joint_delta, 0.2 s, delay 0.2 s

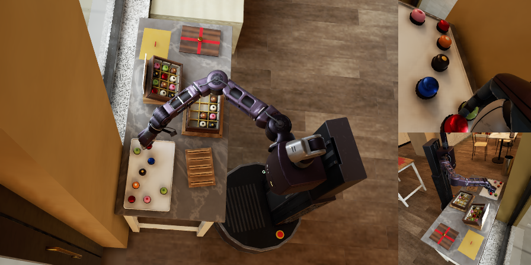R joints 83 58 -97 82 93 -40 -7, 579 -270 869, 0 0 -100, 87 50 0, 13, tips 12 20 105, 13 56 106, 6 37 58, -9 34 51, -18 33 47. Torso joints 625. Base. Camera 610 319 2683, -14 -32 -94, -98 20 8

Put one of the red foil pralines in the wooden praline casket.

R554619506633494446520487t500506499i501495499m500500500r500500500l500500500 T501 B500500500
